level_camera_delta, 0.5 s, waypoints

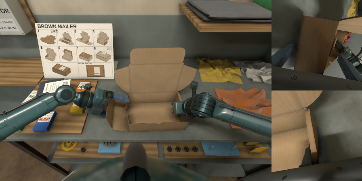R 200 489 361, -2 83 56, 100 -1 5, 9. L -72 446 333, 81 57 15, 57 -82 3, 109. Base. Head 0 46. Camera 514, 0 72 70, 100 0 0

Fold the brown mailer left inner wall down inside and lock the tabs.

R498510499501500501499 L528471501501500488500 B500500500 E501500
